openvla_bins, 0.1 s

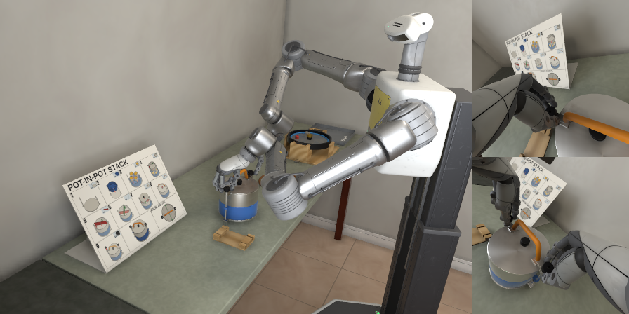R 62 58 1613, -6 97 25, -99 -8 9, 20, tips 15 32 135, 26 69 136, 7 67 136, -11 43 71. L -35 113 1474, -8 86 50, 97 -6 25, 20, tips 15 -32 135, 26 -65 136, 7 -70 136, -11 -44 71. Base. Camera 822, 4 -92 -39

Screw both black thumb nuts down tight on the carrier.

128 129 127 126 163 143 8 128 132 126 128 125 127 128 126 127 128 128 127 128 128 127 127 166 144 5 129 124 126 128 130 127 127 130 127 128 128 127 128 128 128
